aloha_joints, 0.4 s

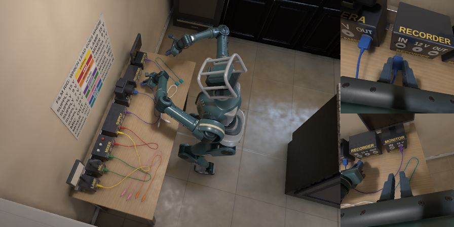R joints 122 82 -101 128 -101 77 48, 442 -331 981, 61 0 -79, -1 -100 0, 12. L joints 101 -15 -117 70 -119 65 100, 565 -137 829, 71 0 -70, 0 -100 0, 21. Torso joints 267. Base. Camera 138 848 2429, 10 -44 -89, -97 -25 2
[1.757, -0.261, -2.041, 1.225, -2.072, 1.143, 1.740, 0.19, 2.130, 1.428, -1.769, 2.238, -1.768, 1.353, 0.842, 0.11, 0.267, 0.000, 0.000, 0.000]

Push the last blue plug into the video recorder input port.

[1.748, -0.270, -2.040, 1.181, -2.063, 1.134, 1.714, 0.00, 2.130, 1.428, -1.769, 2.237, -1.768, 1.352, 0.842, 0.11, 0.267, 0.000, 0.000, 0.000]
